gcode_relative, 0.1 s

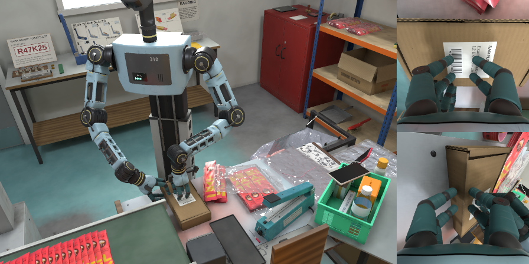R 339 86 52, -25 63 -73, -49 57 66, 19, tips 18 -18 131, 19 18 131, -19 17 131, -19 -18 131. L 337 162 64, 0 -1 -100, 80 59 0, 32, tips 18 24 131, 19 -24 131, -19 -22 131, -19 21 130. Base. Camera 1362 506 1114, -81 -19 -56, -20 98 -5

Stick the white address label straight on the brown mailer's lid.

T1 G91 G1 X0.6 Y-1.2 Z1.8 A0.0 B0.0 C0.0 S20.0
T1 M100 (thumb) 0.0 -6.3 0.4
T1 M100 (index) 0.0 6.6 0.5
T1 M100 (middle) 0.0 5.9 0.2
T1 M100 (ring) 0.0 -5.8 -0.1
T2 G91 G1 X-0.1 Y0.1 Z2.2 A0.0 B0.0 C0.0 S36.6
T2 M100 (thumb) 0.4 6.7 -0.1
T2 M100 (index) 0.0 -5.8 0.0
T2 M100 (middle) 0.0 -7.0 -0.4
T2 M100 (ring) 0.0 7.6 -0.4
